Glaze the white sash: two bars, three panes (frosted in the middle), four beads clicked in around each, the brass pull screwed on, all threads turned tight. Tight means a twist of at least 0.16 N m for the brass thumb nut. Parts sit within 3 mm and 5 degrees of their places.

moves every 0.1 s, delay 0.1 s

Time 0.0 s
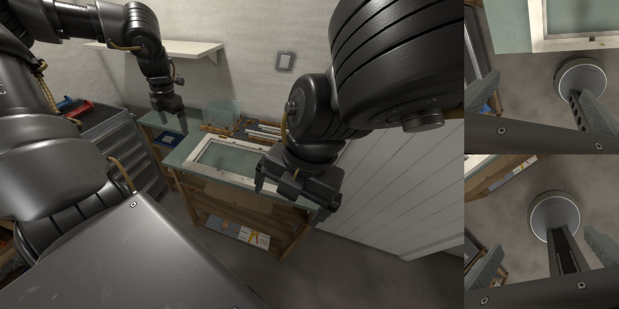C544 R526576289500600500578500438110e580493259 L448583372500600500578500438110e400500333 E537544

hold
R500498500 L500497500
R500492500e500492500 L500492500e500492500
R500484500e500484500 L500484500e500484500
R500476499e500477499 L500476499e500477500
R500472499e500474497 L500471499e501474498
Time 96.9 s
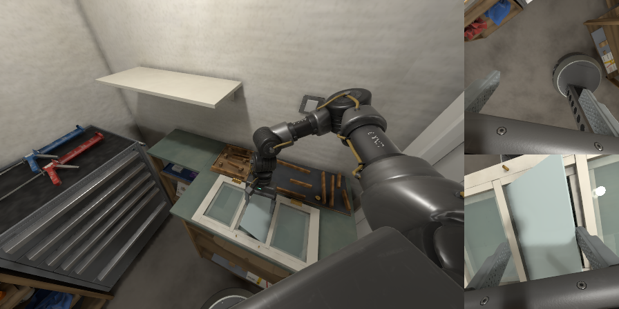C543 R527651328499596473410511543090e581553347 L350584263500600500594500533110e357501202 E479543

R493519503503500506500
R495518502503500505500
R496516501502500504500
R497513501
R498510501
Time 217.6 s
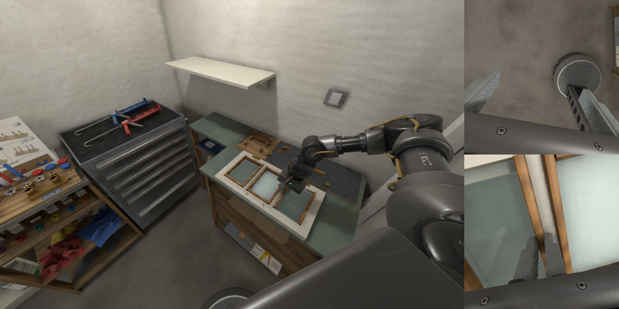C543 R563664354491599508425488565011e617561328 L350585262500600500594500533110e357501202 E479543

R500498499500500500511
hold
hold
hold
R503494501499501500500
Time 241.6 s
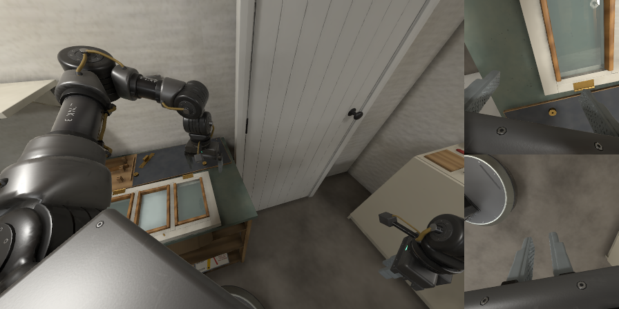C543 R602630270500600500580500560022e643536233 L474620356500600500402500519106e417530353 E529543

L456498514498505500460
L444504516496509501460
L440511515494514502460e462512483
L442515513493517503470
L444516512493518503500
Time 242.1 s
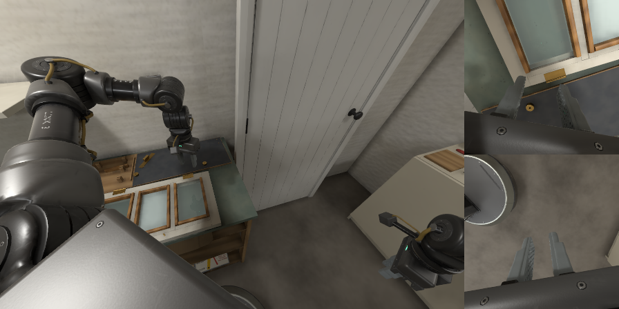C543 R603630270500600500580500560022e644536233 L453620363499600495405500530037e399534347 E529543

L443516512493518504500
L443517512493518504500
L442517513493519505500e492507496
L442517514494519505500e496505498
L442516514494519506500e499504500
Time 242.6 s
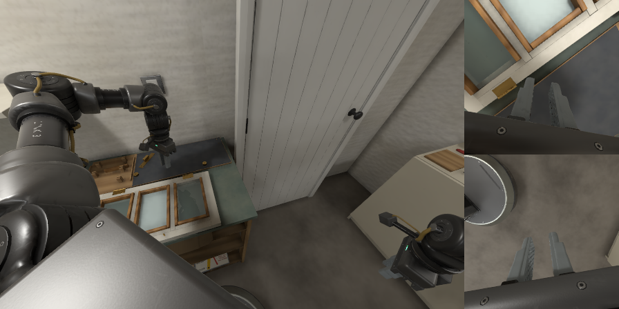C543 R603630270500600500580500560022e644536233 L425628370490598484418501558021e390539343 E529543

L443514514495518506500e500506501
L444512514496517506500e500505501
L445510513496515505500
L447508513497514505500
L449505513498512505500
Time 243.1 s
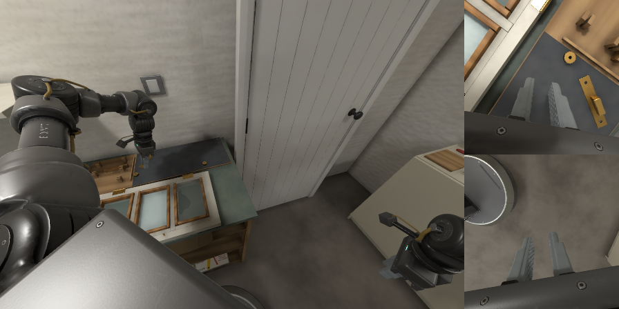C543 R603630270500600500580500560022e643536233 L396635377476595480439501579021e389542343 E529543

L450503513498511505500
L450502513498510505500
L451502514499511504500
L451502514499511504500
L453502513499510504500
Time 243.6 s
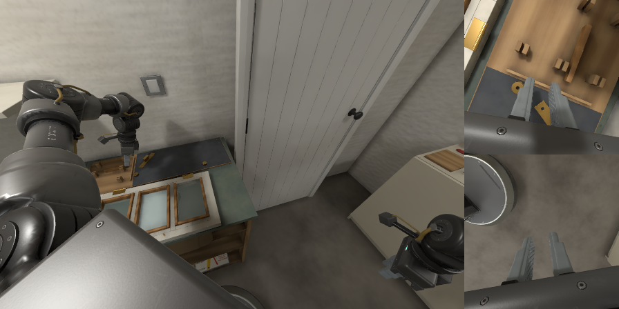C543 R603630270500600500580500560022e643536233 L371637384466592482454501589021e390545343 E529543

L460502511499508504500
L472501509500506503500
L486500506500504502500
hold
hold
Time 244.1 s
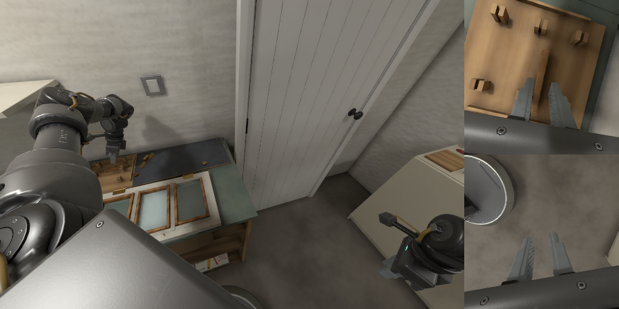C543 R603630270500600500580500560022e644536233 L354638388460590485465500594021e392550345 E529543

L500500500
hold
L498510499
Re500499500 L496522497e498518499
L495529496e498526500
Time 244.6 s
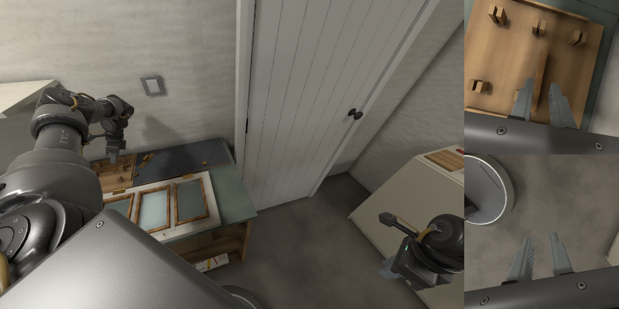C543 R603630270500600500580500560022e644536233 L354639389459590485466500594021e392550345 E529543

L496529497e501525500
L499520499
L501509500
hold
hold
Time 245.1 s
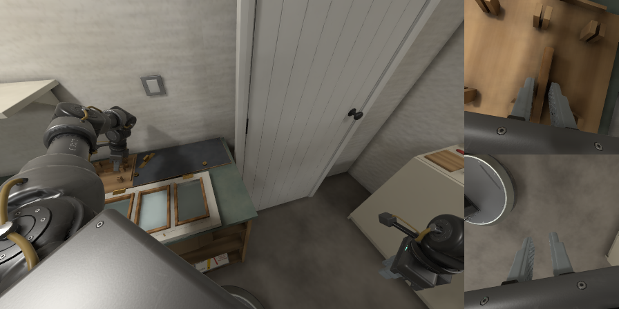C543 R603630270500600500580500560022e644536233 L353650387459590485466500594021e393560345 E529543

hold
L499500499500500500478
hold
L500500500
hold
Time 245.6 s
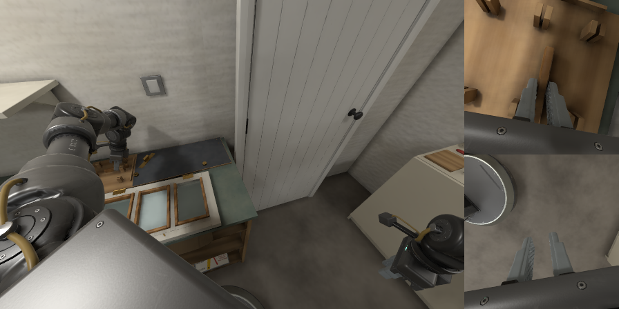C543 R603630270500600500580500560022e644536233 L352650387459590485466500594011e392560345 E529543

L501496500
L501485500
L504473500
L516465502
L531466504500501500500
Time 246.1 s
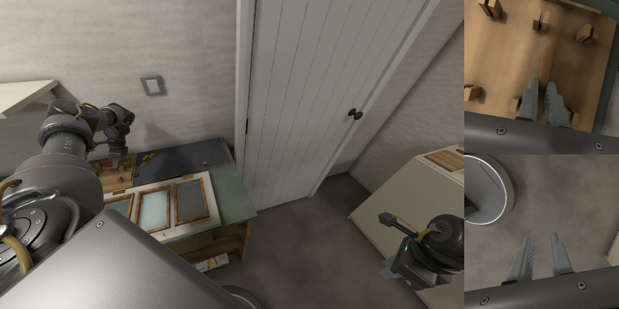C543 R603630270500600500580500560022e644536233 L353645388459590485466500594011e391556344 E529543

L547482507500502501500
L557499509500503501500
L561512509499503500500
L561515509
L561516508500502499500
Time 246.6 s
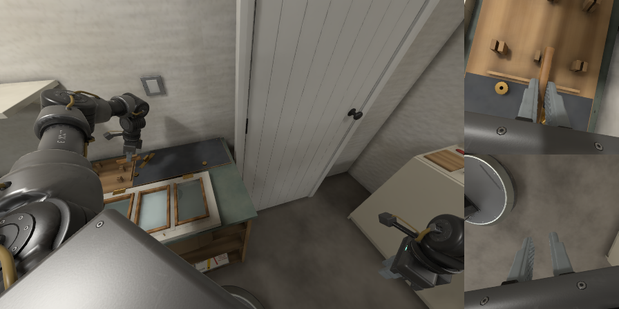C543 R603630270500600500580500560022e643536233 L375638391458590487470499595011e395551347 E529543

L557515508500503500500
L548516507
L534517505500501500500
L517517502
L505514501
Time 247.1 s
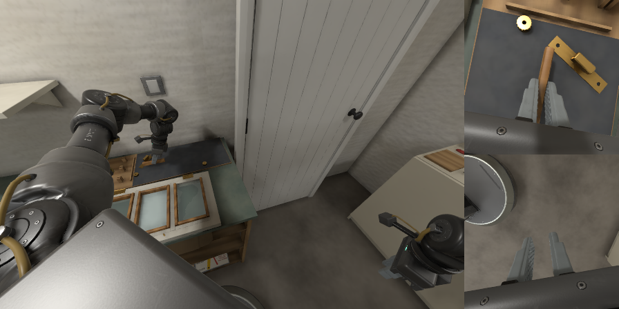C543 R602630270500600500580500560022e643536233 L400646394457590488473500596011e409555354 E529543

L499508500
hold
hold
hold
L500501500500500500511
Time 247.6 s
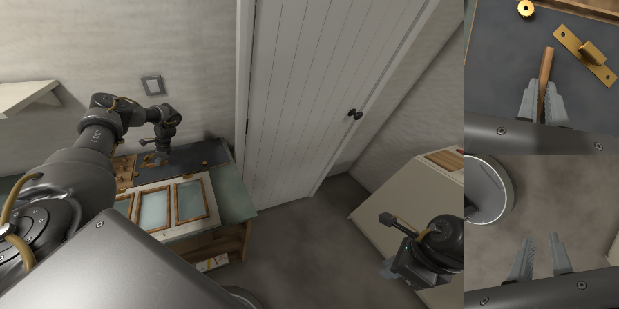C543 R603630270500600500580500560022e643536233 L402650394458590488473500596011e412557355 E529543

hold
hold
hold
L500499500
L500491500500500498500
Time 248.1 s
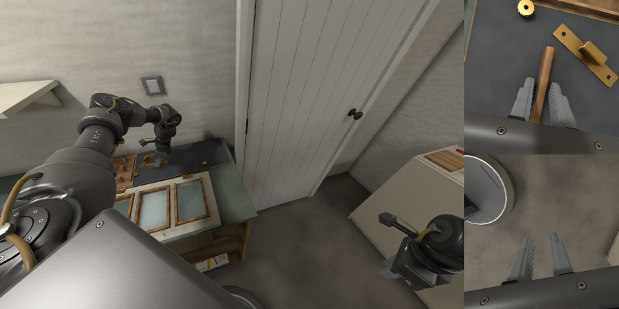C543 R603630270500600500580500560022e643536233 L402651394458590488473500596022e412557355 E529543

L500480499501500496500
L500476499503500490500
L499479499505500483500
L499484500507500478500
L499486500507500477500
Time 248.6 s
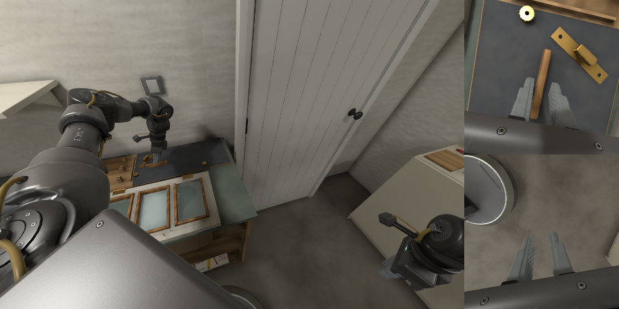C543 R602630270500600500580500560022e643536233 L402643394470595492473500596022e401551350 E529543

L499489500506500480500
L500491500505500485500
L501495500503500491500
hold
hold
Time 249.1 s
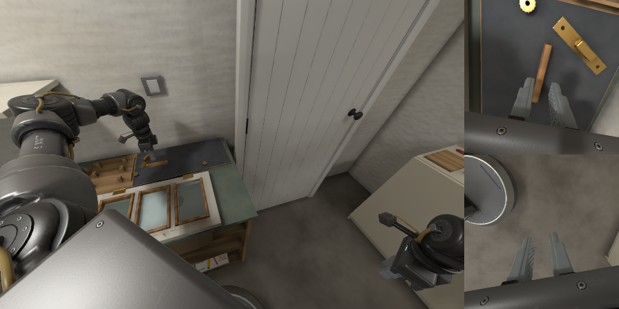C543 R603630270500600500580500560022e644536233 L402638394499600500473499596022e384551339 E529543

hold
L500513500
L501526500
L501531500
L500527500e504506504
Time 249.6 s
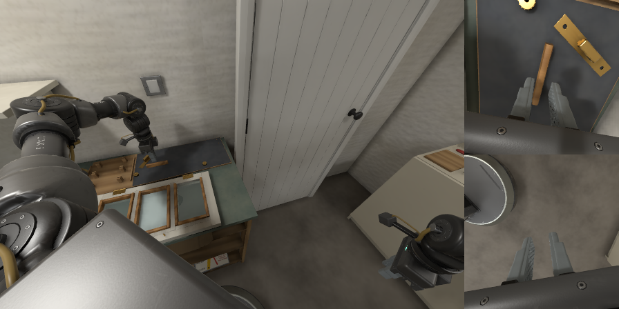C543 R603630270500600500580500560022e643536233 L402642394500600500473500596022e385552340 E529543

L500516500
hold
hold
hold
hold
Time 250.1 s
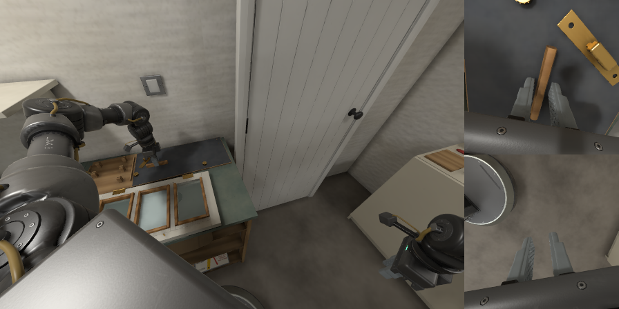C543 R603630270500600500580500560022e643536233 L402649394500600500473500596022e386554341 E529543

L500500500500500500478
L500500500
hold
hold
hold
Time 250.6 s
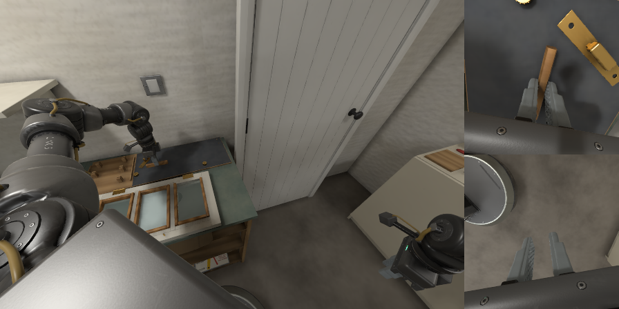C543 R603630270500600500580500560022e643536233 L402649394500600500473500596011e386554341 E529543

hold
L502494499
L506484496
L518479487
L535484476
L549491467
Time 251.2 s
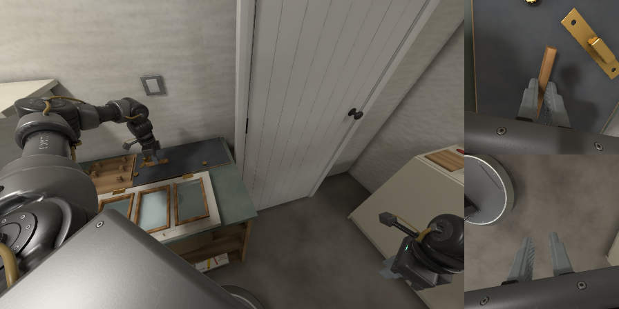C543 R603630270500600500580500560022e644536233 L405644392500600500473500596011e384552339 E529543

L555494464
L556496463499500499500
L556496463e513496510
L555497463e517495514
L554496463e522494517
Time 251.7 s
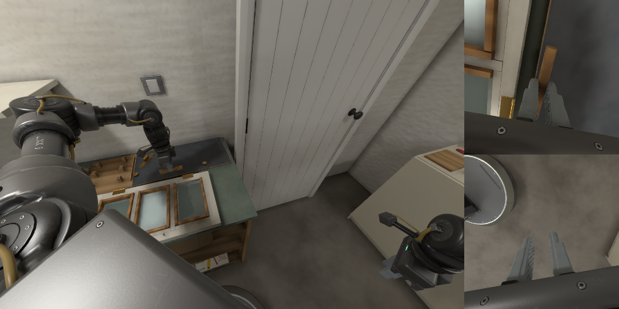C543 R603630270500600500580500560022e643536233 L430641374500600501473499596011e385551340 E529543

L547497467e523496517
L536497475e523495515
L522499485e516496510
L510500493e509498505
Le502501501
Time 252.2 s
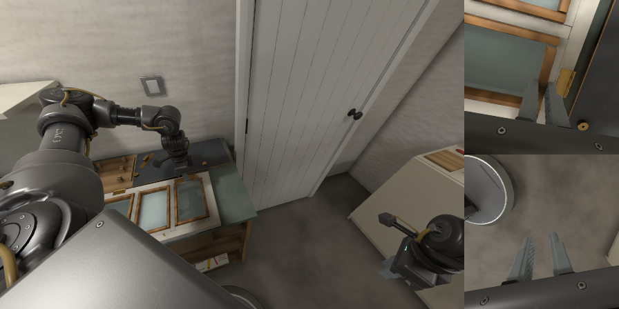C543 R602630270500600500580500560022e643536233 L450640359500600500473500596011e396549348 E529543

hold
L500500500500501500500
hold
hold
hold
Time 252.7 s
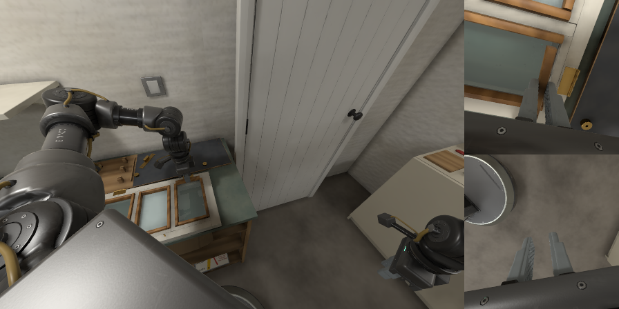C543 R603631270500600500580500560022e644537233 L451641359500600500474500596011e396550348 E529543

hold
L499504501501500498500
L498508503501500496500
L497509504501500496500
L497507504501500497500
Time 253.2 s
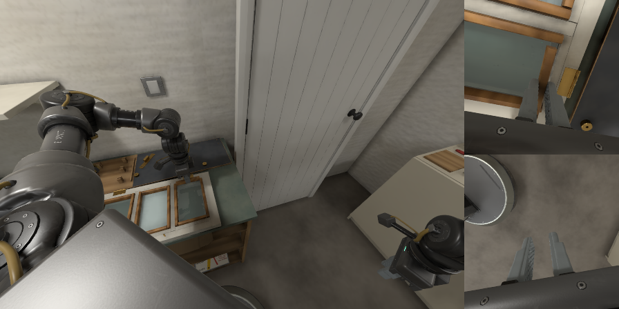C543 R602631270500600500580500560022e643537233 L450643360503600501474500596011e394551347 E529543

L497504502
L497502500
L498504500499500502500
L499507500499500504500
L500509501499500505500
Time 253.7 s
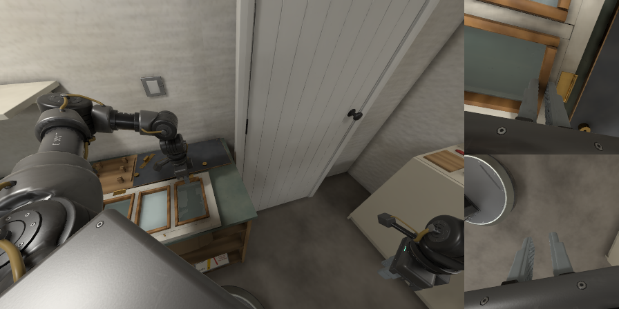C543 R603631270500600500580500560022e644537234 L449645361504600501474500596011e393552346 E529543

L500510502499500503500
L500512502
L500514501
L500511500
hold
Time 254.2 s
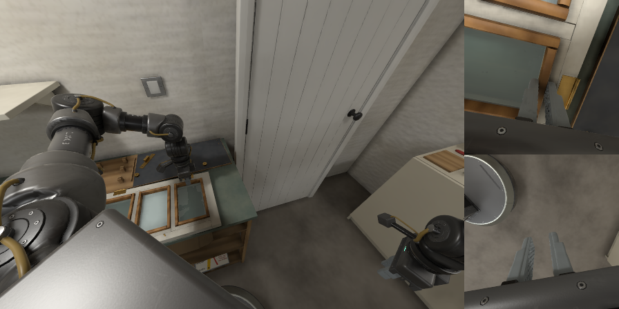C543 R603631271500600500580500560022e643537234 L449649362500600500474500596011e397554349 E529543

hold
hold
hold
L499505500
L499500500
L499499500
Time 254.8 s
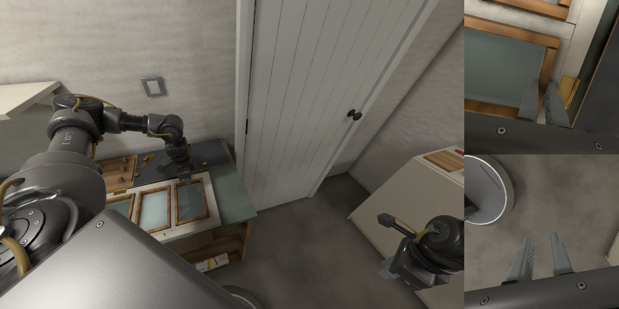C543 R602631271500600500580500560022e643537234 L449649362500600500474500596011e397554349 E529543

hold
L500499500
hold
hold
L500499500500500500517
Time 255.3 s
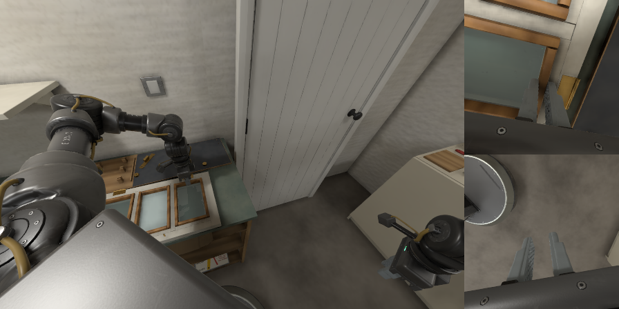C543 R603631270500600500580500560022e643537233 L449649361500600500474500596011e397554348 E529543

hold
hold
hold
hold
hold
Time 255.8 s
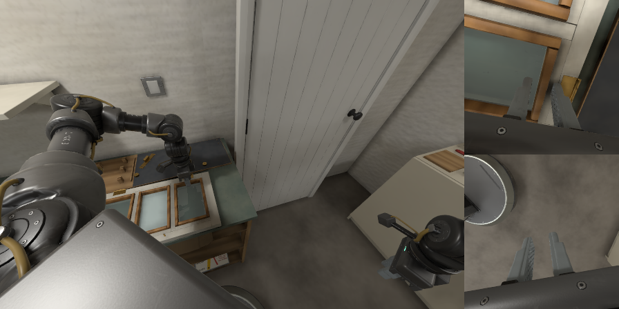C543 R603631270500600500580500560022e643537234 L449649361500600499474501597027e396554348 E529543

L498494502500498500500
L496483503500494500500
L491479506501484500500
L485485509500471501500
L479493512500460501500e486498491
L477497514500456500500e488497491
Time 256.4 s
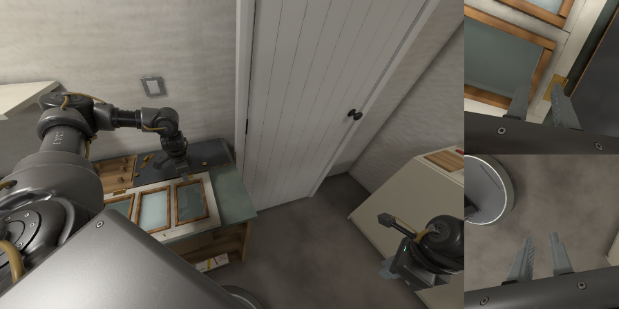C543 R603631270500600500580500560022e643537234 L446642364500600500454500589028e393552346 E529543

L476498514500455500500
L476498515500455500500
L475499514500455500500
L476497514500455500500
L476497514500455501500
